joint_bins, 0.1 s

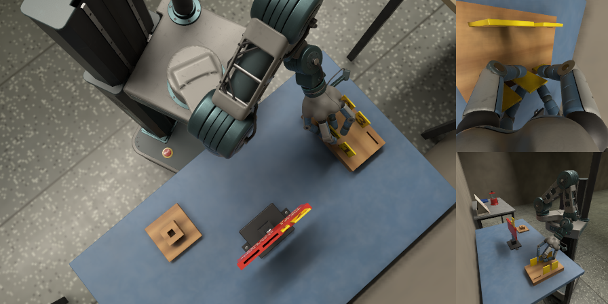R joints 39 -120 40 135 44 14 143, 447 63 70, 64 -29 -71, 17 -85 49, 34, tips 0 -27 158, 27 0 157, 0 27 157, -27 0 157. Torso joints 589. Base. Camera 283 -247 1090, -7 12 -99, 90 44 -1

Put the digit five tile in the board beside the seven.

128 128 128 128 128 128 128 43 128 133 128 123 128 128 128 123 129 132 128 128 128 128 128 128
